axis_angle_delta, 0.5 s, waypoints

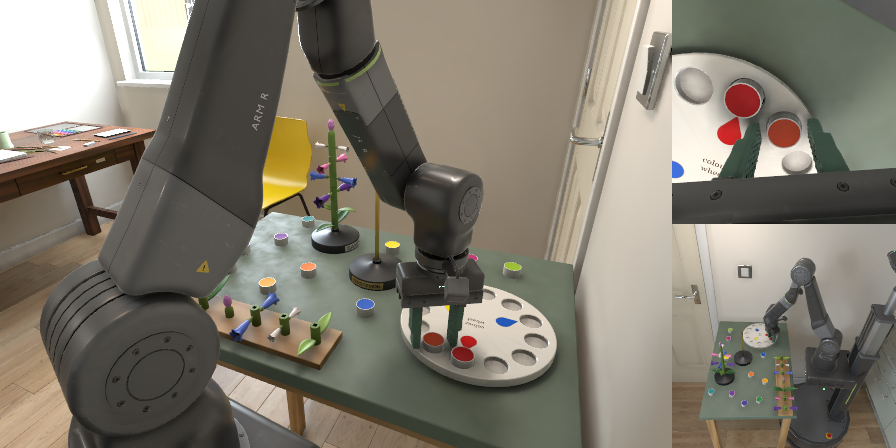R 398 -172 833, 0 0 -100, -57 82 0, 44. Base. Camera -90 -311 1258, 77 48 -43, 51 -86 -3

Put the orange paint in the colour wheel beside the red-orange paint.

position: 1.0 2.8 3.1; rotation: 0.04 0.03 -1.00 2.2; gripper: 5.0
base: 0.0 0.0 0.0
